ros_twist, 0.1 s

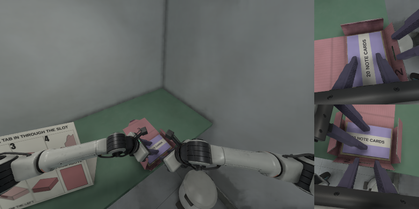R 387 -44 57, 36 28 -89, 62 -78 0, 40. L 441 23 33, 36 -46 -81, -78 -62 0, 50. Base. Head 0 40. Camera 154 0 584, 77 0 -64, 0 -100 0

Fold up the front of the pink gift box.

right_twist: {linear: {x: 0.001, y: 0.000, z: 0.010}, angular: {x: 0.00, y: 0.00, z: 0.00}}
right_gripper: {position: 0.040}
left_twist: {linear: {x: 0.000, y: 0.000, z: 0.000}, angular: {x: 0.00, y: 0.00, z: 0.00}}
left_gripper: {position: 0.050}
cmd_vel: {linear: {x: 0.000, y: 0.000}, angular: {z: 0.00}}
head: {pan: 0.00, tilt: 0.00}
